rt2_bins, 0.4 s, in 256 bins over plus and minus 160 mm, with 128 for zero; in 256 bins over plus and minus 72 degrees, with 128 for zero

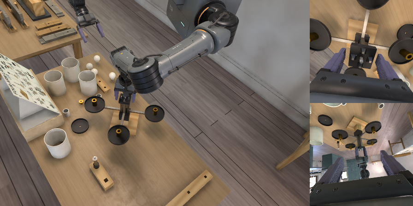R 435 -253 390, -25 74 -62, -95 -31 0, 94. L 348 95 246, 0 1 -100, 91 -43 0, 78. Base. Camera 557 813 1145, -30 -56 -77, -93 34 12

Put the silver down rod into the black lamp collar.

0 128 128 128 128 128 128 0 150 153 172 128 128 162 120 128 128 128
